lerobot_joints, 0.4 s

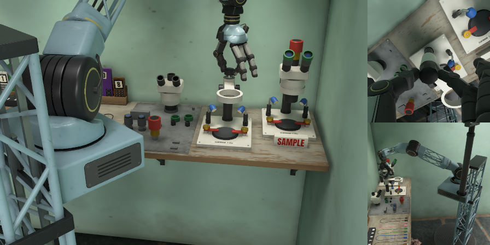R joints -38 59 -44 68 -140 -68 -96, 870 233 229, 0 0 -100, 0 -100 0, 33, tips 0 -29 175, 30 97 176, 0 27 178, -30 94 176. Torso joints 604. Base. Camera -305 -753 717, 62 66 -43, 73 -69 -1
{"j1.pos": -38.0, "j2.pos": 59.3, "j3.pos": -43.9, "j4.pos": 67.7, "j5.pos": -139.7, "j6.pos": -67.6, "j7.pos": -95.9, "grip.pos": 22, "thumb_x.pos": 0.0, "thumb_y.pos": -29.4, "thumb_z.pos": 175.3, "index_x.pos": 30.3, "index_y.pos": 97.0, "index_z.pos": 175.8, "middle_x.pos": 0.0, "middle_y.pos": 26.7, "middle_z.pos": 177.6, "ring_x.pos": -30.3, "ring_y.pos": 94.0, "ring_z.pos": 175.9, "t1.pos": 603.9, "forward.pos": 0.0, "left.pos": 0.0, "turn_left.pos": 0.0}

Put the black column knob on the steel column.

{"j1.pos": -37.9, "j2.pos": 59.6, "j3.pos": -43.7, "j4.pos": 67.8, "j5.pos": -139.5, "j6.pos": -67.1, "j7.pos": -96.0, "grip.pos": 12, "thumb_x.pos": 0.0, "thumb_y.pos": -16.2, "thumb_z.pos": 171.6, "index_x.pos": 30.3, "index_y.pos": 96.6, "index_z.pos": 176.0, "middle_x.pos": 0.0, "middle_y.pos": 5.7, "middle_z.pos": 170.6, "ring_x.pos": -30.3, "ring_y.pos": 94.1, "ring_z.pos": 175.8, "t1.pos": 603.9, "forward.pos": 0.2, "left.pos": 0.0, "turn_left.pos": 0.0}
